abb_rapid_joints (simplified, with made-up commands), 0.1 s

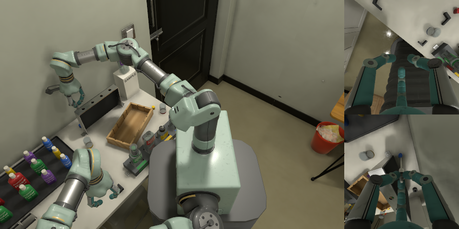R joints 109 48 -114 68 -103 99 -105, 586 -413 1062, 5 5 -100, 2 -100 -4, 7, tips 0 -11 147, 10 5 146, -11 6 146. L joints 113 24 -99 124 -100 94 7, 361 59 1089, 0 0 -100, 46 -89 0, 31, tips 0 23 146, 20 -12 146, -20 -12 146. Torso joints 414. Base. Camera 108 416 1958, 1 -64 -77, -100 0 -2
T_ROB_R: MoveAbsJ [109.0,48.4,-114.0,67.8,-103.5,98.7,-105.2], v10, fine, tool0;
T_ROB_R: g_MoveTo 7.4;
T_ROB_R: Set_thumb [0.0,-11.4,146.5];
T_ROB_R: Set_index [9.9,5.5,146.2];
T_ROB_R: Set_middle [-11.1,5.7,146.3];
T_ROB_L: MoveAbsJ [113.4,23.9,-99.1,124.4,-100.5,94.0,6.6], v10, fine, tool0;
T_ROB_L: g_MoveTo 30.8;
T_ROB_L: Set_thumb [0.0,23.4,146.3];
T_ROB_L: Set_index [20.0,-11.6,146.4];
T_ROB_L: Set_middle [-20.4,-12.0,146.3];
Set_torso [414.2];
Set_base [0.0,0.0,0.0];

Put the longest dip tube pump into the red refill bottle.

T_ROB_R: MoveAbsJ [109.4,46.8,-115.2,67.4,-104.9,99.4,-104.4], v80, fine, tool0;
T_ROB_R: g_MoveTo 0.0;
T_ROB_R: Set_thumb [-1.0,1.0,140.3];
T_ROB_R: Set_index [-4.1,-3.5,137.2];
T_ROB_R: Set_middle [6.0,-6.0,134.4];
T_ROB_L: g_MoveTo 30.5;
T_ROB_L: Set_thumb [0.0,22.8,146.2];
T_ROB_L: Set_index [19.8,-11.6,146.4];
T_ROB_L: Set_middle [-19.8,-11.8,146.3];
Set_base [0.0,0.1,0.0];
